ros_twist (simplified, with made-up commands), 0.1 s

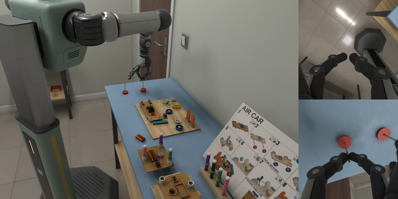R 557 -113 113, -5 5 -100, -65 76 7, 0, tips 0 -9 145, 23 87 140, 0 8 147, -23 87 140. L 376 414 397, 0 0 -100, 0 -100 0, 3, tips 0 11 145, 23 -101 131, 0 -9 146, -23 -101 131. Base. Camera -479 -930 743, 69 51 -52, 60 -80 2

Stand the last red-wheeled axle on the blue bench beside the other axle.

right_twist: {linear: {x: -0.003, y: -0.006, z: -0.004}, angular: {x: 0.04, y: 0.05, z: 0.04}}
right_gripper: {position: 0.000}
right_thumb: {thumb_x: 0.000, thumb_y: 0.000, thumb_z: 0.000}
right_index: {index_x: 0.000, index_y: 0.000, index_z: 0.000}
right_middle: {middle_x: 0.000, middle_y: 0.000, middle_z: 0.000}
right_ring: {ring_x: 0.000, ring_y: 0.000, ring_z: 0.000}
left_twist: {linear: {x: 0.000, y: 0.000, z: 0.000}, angular: {x: 0.00, y: 0.00, z: 0.00}}
left_gripper: {position: 0.003}
left_thumb: {thumb_x: 0.000, thumb_y: 0.000, thumb_z: 0.000}
left_index: {index_x: 0.000, index_y: 0.000, index_z: 0.000}
left_middle: {middle_x: 0.000, middle_y: 0.000, middle_z: 0.000}
left_ring: {ring_x: 0.000, ring_y: 0.000, ring_z: 0.000}
cmd_vel: {linear: {x: 0.000, y: 0.000}, angular: {z: 0.00}}
